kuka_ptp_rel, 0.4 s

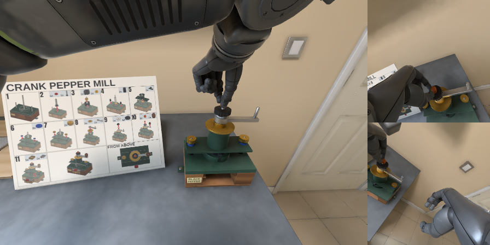R joints 159 62 -84 99 -77 110 -140, 402 -321 303, 0 0 -100, 100 1 0, 36, tips 15 21 124, 23 72 125, 6 72 126, -10 40 66, -21 39 60. L joints 148 3 -89 81 88 -93 98, 510 -92 242, 16 -18 -97, -95 -29 -10, 0, tips 15 -42 124, 16 -62 125, 6 -44 69, -10 -41 61, -21 -40 56. Torso joints 130. Base. Head 0 17. Camera 218 -2 363, 85 0 -52, 0 -100 0

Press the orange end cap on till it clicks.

R: PTP_REL {A1 -0.03, A2 0.07, A3 -0.01, A4 -0.03, A5 -0.03, A6 -0.03, A7 -0.09}
R: GRIP(35.4)
L: PTP_REL {A1 -0.21, A2 -0.03, A3 -0.07, A4 0.39, A5 -0.17, A6 0.07, A7 0.40}
L: GRIP(0.5)
L: SET_thumb({thumb_x 1.2, thumb_y -4.5, thumb_z -1.5})
L: SET_index({index_x 0.5, index_y 5.5, index_z -1.4})
L: SET_middle({middle_x 0.1, middle_y -0.2, middle_z -4.4})
L: SET_ring({ring_x 0.1, ring_y -0.5, ring_z -3.0})
L: SET_little({little_x -0.4, little_y -1.2, little_z -2.6})
